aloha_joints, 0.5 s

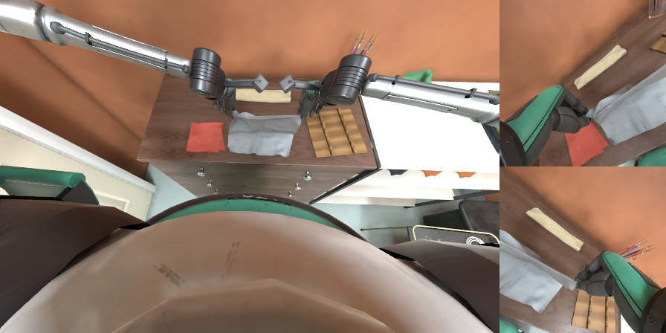R joints 74 54 -91 124 40 -73 76, 431 -121 307, -5 0 -100, 100 4 -5, 0, tips 14 42 125, 23 50 126, 4 50 127, -12 47 122, -27 49 109. L joints 105 42 -123 124 48 -65 97, 420 103 304, -7 1 -100, -100 -3 7, 0, tips 14 -37 125, 22 -48 125, 4 -48 126, -12 -47 122, -28 -49 109. Torso joints 356. Base. Head 6 66. Camera 72 6 720, 38 4 -92, 10 -99 0
[1.829, 0.741, -2.143, 2.163, 0.840, -1.135, 1.696, 0.00, 0.014, -0.037, 0.125, 0.022, -0.048, 0.125, 0.004, -0.048, 0.126, -0.012, -0.047, 0.122, -0.028, -0.049, 0.109, 1.293, 0.938, -1.580, 2.166, 0.692, -1.274, 1.333, 0.00, 0.014, 0.042, 0.125, 0.023, 0.050, 0.126, 0.004, 0.050, 0.127, -0.012, 0.047, 0.122, -0.027, 0.049, 0.109, 0.356, 0.000, 0.000, 0.000, 0.100, 1.149]

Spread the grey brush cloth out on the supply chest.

[1.739, 0.674, -2.169, 1.996, 0.750, -1.043, 1.705, 0.00, 0.016, -0.052, 0.121, 0.021, -0.041, 0.123, 0.005, -0.044, 0.124, -0.012, -0.047, 0.122, -0.028, -0.049, 0.109, 1.244, 0.862, -1.609, 1.993, 0.615, -1.163, 1.318, 0.00, 0.016, 0.058, 0.120, 0.021, 0.040, 0.122, 0.005, 0.045, 0.124, -0.012, 0.047, 0.122, -0.027, 0.049, 0.109, 0.356, 0.000, 0.000, 0.000, 0.100, 1.149]
